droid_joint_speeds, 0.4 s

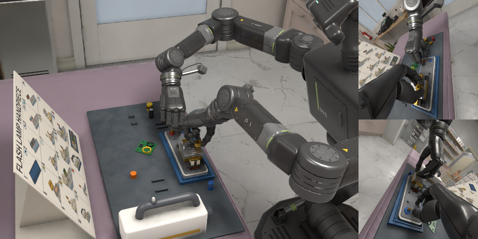R joints 101 67 -87 102 129 -51 -59, 524 -206 54, 7 26 -96, 21 94 27, 3, tips 15 34 125, 16 60 125, 7 43 74, -10 40 66, -21 39 59. L joints 119 18 -94 105 79 -56 36, 500 -87 100, 0 1 -100, -55 84 1, 10, tips 16 -35 124, 24 -57 125, 5 -63 124, -10 -41 63, -21 -39 56. Torso joints 95. Camera 922 867 950, -28 -75 -60, -94 33 3

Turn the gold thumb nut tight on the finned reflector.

[0.00, 0.00, 0.00, 0.00, 0.00, 0.00, 0.00, 0.81, 0.000, 0.000, 0.000, 0.000, 0.000, 0.000, 0.000, 0.000, 0.000, 0.000, 0.000, 0.000, 0.000, 0.000, 0.000, -0.31, -0.11, 0.33, -0.65, 1.17, -0.33, -2.49, 1.00, 0.000, 0.000, 0.000, 0.000, 0.000, 0.000, 0.000, 0.003, -0.001, 0.000, 0.000, -0.006, -0.001, 0.001, -0.004, 0.001]
